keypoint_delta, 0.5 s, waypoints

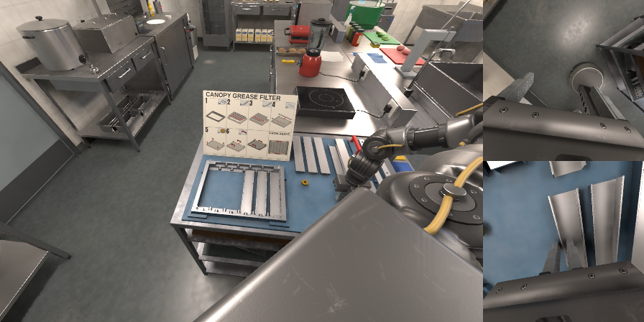R 403 671 404, 0 100 -1, 99 0 -11, 14. L -600 373 -50, 0 100 0, 82 0 57, 110. Base. Head -35 48. Camera 699, 0 74 67, 100 0 0

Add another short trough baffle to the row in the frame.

R500500501513501498486501501 L500500501 B500500500
